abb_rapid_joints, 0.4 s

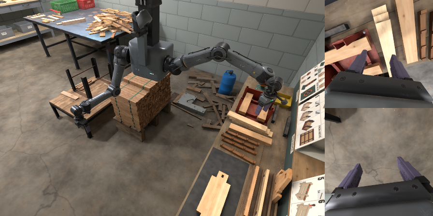R joints 20 4 12 76 0 -96 -13, 536 -357 604, 0 0 -100, 0 100 0, 94. L joints -7 128 -85 60 9 68 -25, 92 877 982, 0 0 -100, 81 -59 0, 62. Torso joints 271. Base. Camera 1144 676 1746, -67 -33 -66, -45 89 2
T_ROB_R: MoveAbsJ [19.7,4.3,11.8,75.8,0.0,-96.0,-12.5], vmax, fine, tool0;
T_ROB_R: g_MoveTo 94.0;
T_ROB_L: MoveAbsJ [-7.5,128.3,-84.7,60.0,8.5,67.8,-25.2], vmax, fine, tool0;
T_ROB_L: g_MoveTo 62.3;
Set_torso [270.5];
Set_base [0.0,0.0,0.0];

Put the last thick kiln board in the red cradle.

T_ROB_R: MoveAbsJ [19.7,4.3,11.9,75.9,-0.1,-96.0,-12.6], vmax, fine, tool0;
T_ROB_L: MoveAbsJ [-21.8,117.5,-65.1,36.6,-4.1,78.6,-3.8], vmax, fine, tool0;
